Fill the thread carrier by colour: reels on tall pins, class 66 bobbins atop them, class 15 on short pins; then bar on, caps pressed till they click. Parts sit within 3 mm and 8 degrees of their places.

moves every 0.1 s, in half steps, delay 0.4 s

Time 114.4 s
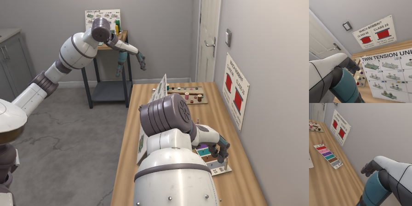C532 R523630373500600500586500551119t521486652i530630654m506630655e498629257 L463629536500600500414500449119t522514652i530370654m506370654e348643531

hold
R500496500 L500494500
R498484501e507504511 L500482500e516502498
R498468499e511502518 L498468499e523502494
R499458498e509488516 L498458499e523488492
R500450500e507476517 L499450498e523476492
R498446501499500498500e507472519 L500444500502500499500e523472492
R500448500e504470514 L500448500e519470493
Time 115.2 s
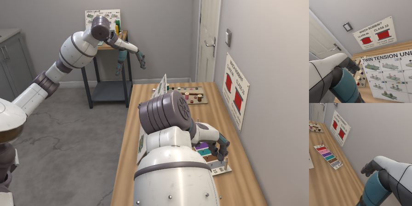C532 R523626373500600500586500551119t521486652i530630654m506630655e499629259 L463625536501600500414500449119t522514652i530370654m506370654e351643531

R500456500e503468510 L500458500e513468494
R501462502e502472508 L502464499e511472495
R500468500e500474506 L500466500e511474495
R502464499e500474506 L500464500e511474493
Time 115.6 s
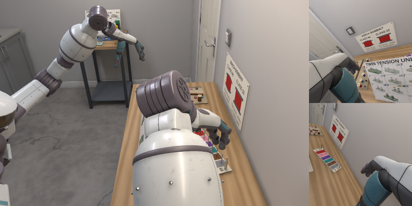C532 R523614373501600500586499551119t521486652i530630654m506630655e500623263 L462614536501600501414501449119t522514652i530370654m506370654e355637529

R500460500e500470506 L500460500e511470493
R500458500e500464506 L500458500e511466493
R500460500e500466506 L500460500e512468492
R501462502e500468506 L501464502e512472492
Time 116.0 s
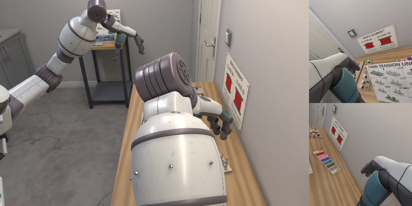C532 R523606373501600500586499551119t521486652i530630654m506630655e500617264 L462605536501600501414501449119t522514652i530370654m506370654e358631528

R501472502e497474503 L502474501e510478491
R502486501501500502500e498486501 L502488501e510490491
R502500501e499498502 L502500499499500502500e509502495
hold
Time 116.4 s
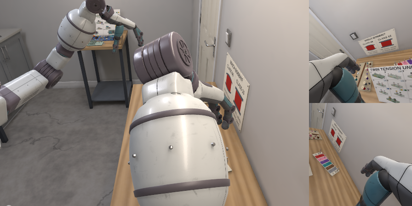C532 R523597373501600500586499551119t521486652i530630654m506630655e500609266 L462596536501600501414501449119t522514652i530370654m506370654e360624526

R500498500 L502498501500500500500
hold
L498496499
hold
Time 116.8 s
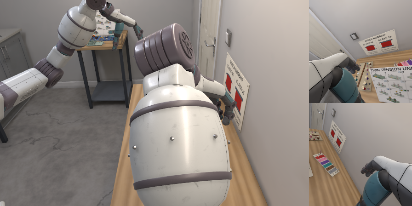C532 R523597373500600500586500551119t521486652i530630654m506630655e500608266 L463596536500600500414500449119t522514652i530370654m506370654e362624525

B500501499
B500503497
B500505496
B499507495
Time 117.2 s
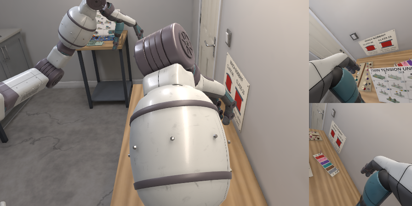C532 R523596373500600501586500551119t521486652i530630654m506630655e500608266 L463595536500600500414500449119t522514652i530370654m506370654e362624525

B499508493
B499510492
B499512490
B499513489
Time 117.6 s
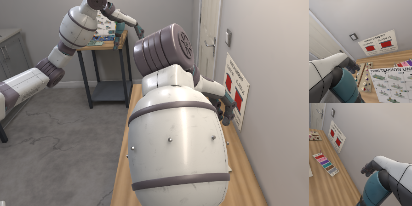C532 R522596373500600501586500550119t521486652i530630654m506630655e498608266 L464595537500600500414500450119t522514652i530370654m506370654e362624527

B499515488
B499516487
B499518485
B499520484
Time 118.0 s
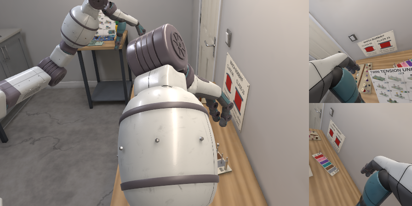C532 R520596371500600501588500548119t521486652i530630654m506630655e492608266 L466595537500600500412500452119t522514652i530370654m506370654e365624530

B499521482
B499522481
B499524480
B498525480
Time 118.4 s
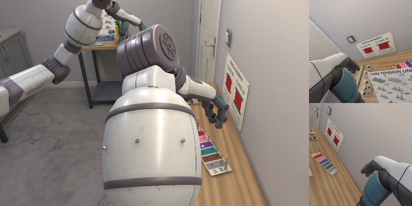C532 R516596371500600501590500544119t521486652i530630654m506630655e486608266 L469595538500600500410500455119t522514652i530370654m506370654e367624534

B498526478
B498528477
B499529476
B499530475
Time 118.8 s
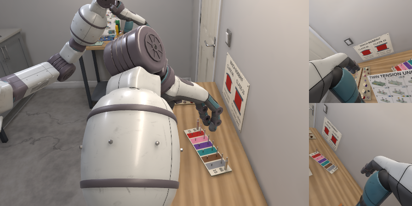C532 R512596369500600501592500539119t521486652i530630654m506630655e476608266 L474595539500600500408500461119t522514652i530370654m506370654e372623541

B498531474
B498533473
B498534472
B498534472
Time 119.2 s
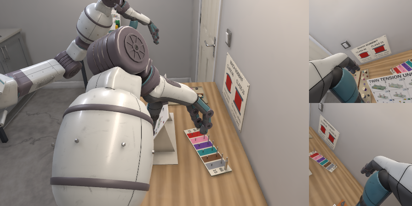C532 R505596368500600501595500531119t521486652i530630654m506630655e459608268 L481595540500600500405500468119t522514652i530370654m506370654e380623551

B498535471
B498536470
B499537469
B499538469
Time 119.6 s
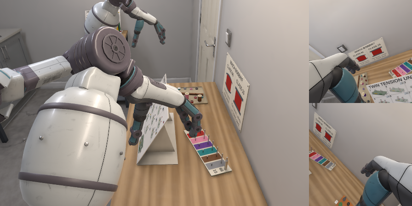C532 R497596367500600501597500523119t521486652i530630654m506630655e443608271 L488595540500600500403500477119t522514652i530370654m506370654e389623560

B498538469
B498538468
B498539467
B498540467
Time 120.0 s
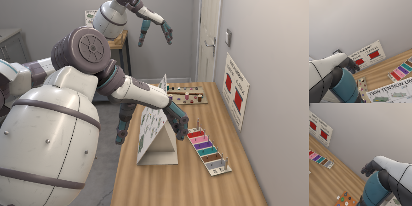C532 R490596366500600501599500515119t521486652i530630654m506630655e431608275 L496595540500600500401500485119t522514652i530370654m506370654e396623567

B498540467
B498540467
B498541466
B498541466
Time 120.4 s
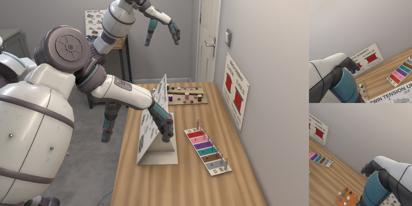C532 R480596366500600501600500504119t521486652i530630654m506630655e409608284 L505595539500600500400500496119t522514652i530370654m506370654e411623577

B498541466
B498541466
B498541466
B498540467
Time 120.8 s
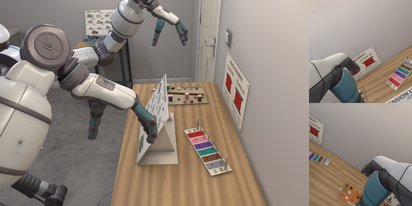C532 R471596368500600501600500494119t521486652i530630654m506630655e392608293 L514595537500600500400500506119t522514652i530370654m506370654e424623585

B498540467
B498540467
B498540467
B498539467
